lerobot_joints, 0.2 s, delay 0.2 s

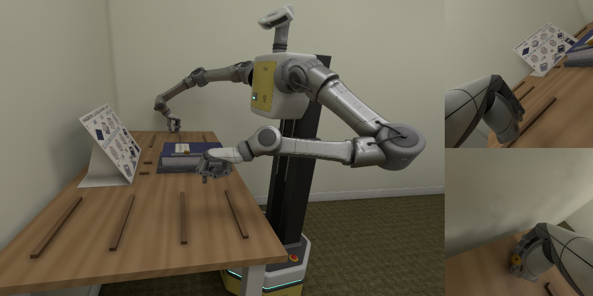R joints 58 72 -97 51 -86 86 -33, 477 -662 767, 0 0 -100, -91 -42 0, 19, tips 15 32 134, 26 68 135, 7 67 135, -11 44 71. L joints -21 62 -10 134 22 -32 32, 469 364 863, 35 -13 -93, -87 33 -38, 0, tips 22 -47 87, 19 -52 134, 6 -47 80, -11 -43 72. Torso joints 708. Base. Camera 619 976 1180, -29 -90 -31, -95 29 6
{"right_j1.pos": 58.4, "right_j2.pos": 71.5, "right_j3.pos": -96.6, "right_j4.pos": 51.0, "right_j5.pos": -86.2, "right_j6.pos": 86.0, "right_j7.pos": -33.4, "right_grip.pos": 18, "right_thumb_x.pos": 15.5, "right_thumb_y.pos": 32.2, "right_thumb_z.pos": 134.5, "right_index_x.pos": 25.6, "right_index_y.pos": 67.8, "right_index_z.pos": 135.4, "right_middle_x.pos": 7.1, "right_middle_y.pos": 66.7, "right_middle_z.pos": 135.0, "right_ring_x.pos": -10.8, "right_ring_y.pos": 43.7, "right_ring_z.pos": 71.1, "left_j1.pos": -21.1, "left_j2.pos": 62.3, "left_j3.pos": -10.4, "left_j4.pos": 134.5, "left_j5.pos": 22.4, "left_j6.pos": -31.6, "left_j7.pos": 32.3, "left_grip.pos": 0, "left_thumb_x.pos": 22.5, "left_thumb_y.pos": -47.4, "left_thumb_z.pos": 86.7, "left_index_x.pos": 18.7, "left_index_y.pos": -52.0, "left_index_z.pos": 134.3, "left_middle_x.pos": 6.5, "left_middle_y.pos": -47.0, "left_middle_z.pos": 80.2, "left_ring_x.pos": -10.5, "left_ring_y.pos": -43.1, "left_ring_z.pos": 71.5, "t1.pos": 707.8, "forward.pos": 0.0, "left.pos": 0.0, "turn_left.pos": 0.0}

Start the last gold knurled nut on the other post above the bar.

{"right_j1.pos": 60.7, "right_j2.pos": 74.4, "right_j3.pos": -96.7, "right_j4.pos": 55.2, "right_j5.pos": -87.5, "right_j6.pos": 87.4, "right_j7.pos": -33.6, "right_grip.pos": 0, "right_thumb_x.pos": 17.8, "right_thumb_y.pos": 60.7, "right_thumb_z.pos": 122.8, "right_index_x.pos": 23.0, "right_index_y.pos": 50.7, "right_index_z.pos": 129.2, "right_middle_x.pos": 5.6, "right_middle_y.pos": 52.8, "right_middle_z.pos": 129.0, "right_ring_x.pos": -10.8, "right_ring_y.pos": 43.8, "right_ring_z.pos": 65.7, "left_j1.pos": -21.2, "left_j2.pos": 62.3, "left_j3.pos": -10.3, "left_j4.pos": 134.5, "left_j5.pos": 22.3, "left_j6.pos": -31.6, "left_j7.pos": 32.3, "left_grip.pos": 0, "left_thumb_x.pos": 22.1, "left_thumb_y.pos": -47.5, "left_thumb_z.pos": 86.2, "left_index_x.pos": 18.6, "left_index_y.pos": -51.6, "left_index_z.pos": 134.5, "left_middle_x.pos": 6.5, "left_middle_y.pos": -46.4, "left_middle_z.pos": 80.8, "left_ring_x.pos": -10.5, "left_ring_y.pos": -43.1, "left_ring_z.pos": 71.5, "t1.pos": 707.9, "forward.pos": 0.0, "left.pos": 0.0, "turn_left.pos": 0.0}
